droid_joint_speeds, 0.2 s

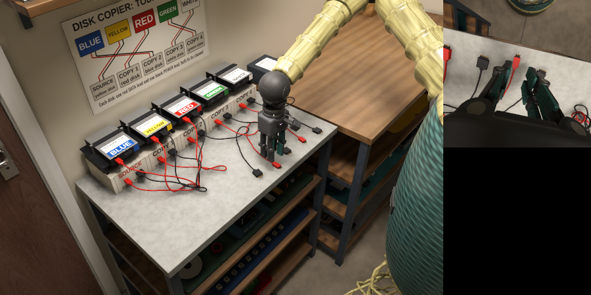R joints 120 61 51 134 -89 -70 -84, 530 -251 62, 1 1 -100, 47 88 2, 30. Torso joints 579. Camera 310 625 861, 31 -69 -65, -93 -35 -7

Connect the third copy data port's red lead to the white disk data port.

[-0.02, 0.04, -0.06, 0.04, -0.10, 0.03, -0.02, 0.73, 0.000]
